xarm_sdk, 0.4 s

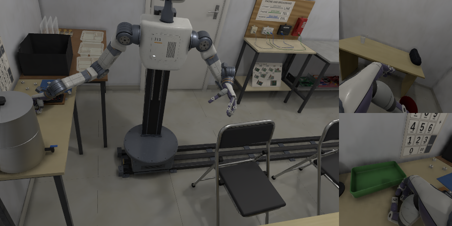R 281 -725 4, 41 -28 -87, -57 -82 0, 10, tips 17 29 106, 18 65 108, 6 43 75, -10 41 66, -21 39 60. L 494 263 275, 52 -65 -56, -81 -58 -7, 96, tips 15 12 123, 21 -106 124, 4 -106 125, -13 -107 122, -28 -104 102. Base. Camera 1414 -153 955, -77 15 -62, 8 99 13
right.set_servo_cartesian([280.8, -725.3, 3.7, 179.7, -29.6, -34.4])
right.set_gripper_position(91)
right.move_thumb(17.4, 29.0, 106.1)
right.move_index(17.9, 65.0, 107.5)
right.move_middle(6.2, 43.4, 74.5)
right.move_ring(-9.9, 40.6, 65.9)
right.move_little(-21.3, 38.8, 59.5)
left.set_servo_cartesian([494.5, 262.6, 274.6, -172.4, -55.4, -60.6])
left.set_gripper_position(850)
left.move_thumb(15.0, 12.0, 123.1)
left.move_index(21.1, -105.6, 124.2)
left.move_middle(4.0, -106.2, 125.3)
left.move_ring(-12.6, -106.9, 121.5)
left.move_little(-28.2, -104.4, 102.2)
base.move(0.0, 0.0, 0.0)

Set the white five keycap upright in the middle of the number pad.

right.set_servo_cartesian([280.7, -725.1, 3.8, 179.8, -29.6, -34.4])
right.set_gripper_position(26)
right.move_thumb(17.4, 34.0, 106.1)
right.move_index(17.9, 60.0, 107.5)
right.move_middle(6.2, 43.9, 74.4)
right.move_ring(-9.9, 40.8, 65.8)
right.move_little(-20.7, 38.8, 59.5)
left.set_servo_cartesian([494.4, 262.5, 274.7, -172.4, -55.4, -60.6])
base.move(-0.1, 0.0, 0.0)
